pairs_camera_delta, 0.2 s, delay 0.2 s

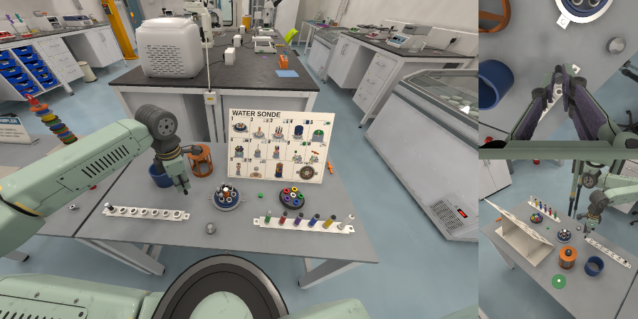R -195 85 547, -1 70 71, 50 62 -61, 12. Base. Camera 582, 0 -71 -71

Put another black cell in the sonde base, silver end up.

position x=+99 y=-16 z=+3 rotation rx=-0.1 ry=+1.8 rz=+1.2 grip=-11 | base forward=+0 left=+0 turn_left=+0.0
